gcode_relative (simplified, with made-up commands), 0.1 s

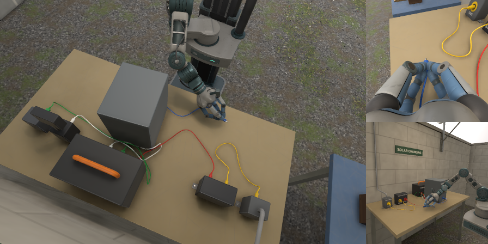R 515 258 68, 17 81 -56, 58 -54 -61, 4, tips 0 -9 160, 9 0 160, 0 14 156, -14 0 156. Base. Camera 1020 207 922, -42 -10 -90, -41 91 9

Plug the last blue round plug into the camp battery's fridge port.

G91 G1 X-4.3 Y-21.2 Z1.5 A0.3 B0.8 C-2.5 S0.0
